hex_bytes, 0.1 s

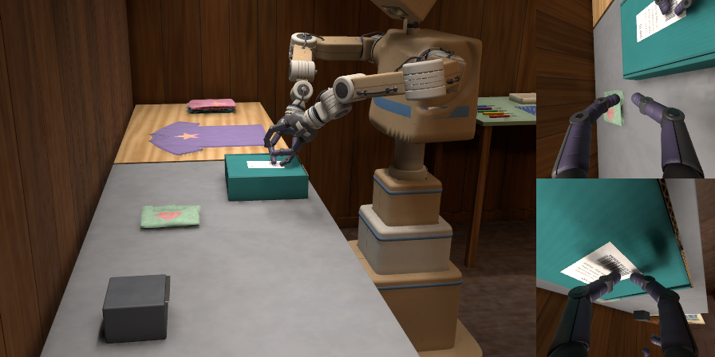R 36 539 1797, -31 84 -44, 85 4 -52, 13, tips 0 -15 146, 0 14 146. L 15 448 1623, -70 62 36, 68 73 7, 16, tips 0 17 146, 0 -16 146. Base. Camera 628, 0 32 95, 100 0 0

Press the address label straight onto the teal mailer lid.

80C805816800800800E52800800800800800800800800800800800800DF7800800800800800800800800800
